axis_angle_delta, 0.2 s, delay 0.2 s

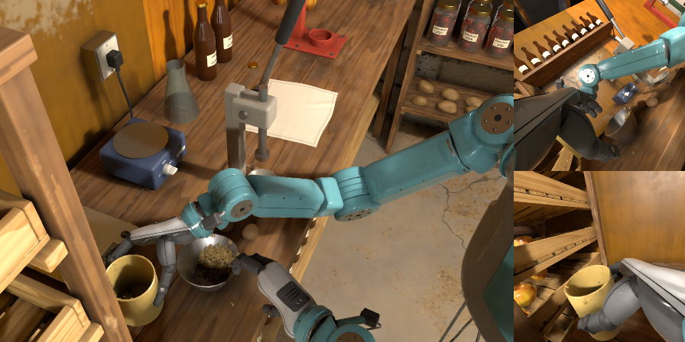R 731 -269 116, 55 59 -59, 76 -64 6, 71, tips 16 4 124, 21 90 125, 4 90 125. L 544 -207 108, 26 -57 -78, -27 73 -63, 67, tips 15 -5 124, 21 -88 126, 5 -87 125. Camera 703 201 826, -26 -65 -71, -93 36 1

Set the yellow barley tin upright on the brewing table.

right position: 0.6 0.5 -4.5; rotation: 0.94 -0.22 -0.26 5.8; gripper: 5.7; thumb: 0.1 3.8 -0.6; index: -0.1 -2.3 -0.2; middle: 0.0 -1.3 -0.2
left position: -2.0 4.9 1.8; rotation: 0.26 0.62 -0.74 0.4; gripper: 6.7; thumb: 0.0 0.0 0.0; index: 0.0 0.0 0.0; middle: 0.0 0.0 0.0
